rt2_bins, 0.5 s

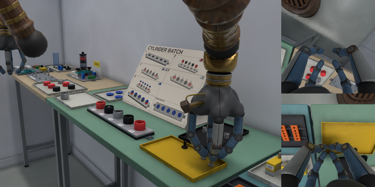R 540 -434 46, 0 0 -100, 71 70 0, 19, tips 0 -19 179, 19 1 179, 0 19 179, -19 0 179. L 285 658 124, 0 0 -100, -96 26 0, 47, tips 0 33 179, 33 0 179, 0 -34 179, -34 0 179. Base. Camera 11 -828 371, 58 77 -26, 80 -60 1

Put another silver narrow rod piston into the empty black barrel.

0 128 128 117 128 128 126 231 128 128 128 128 128 128 128 128 128 128 128 128 128 128 128 128 128 128 193 128 128 128 128 128 128 128 128 128 128 128 128 128 128 128
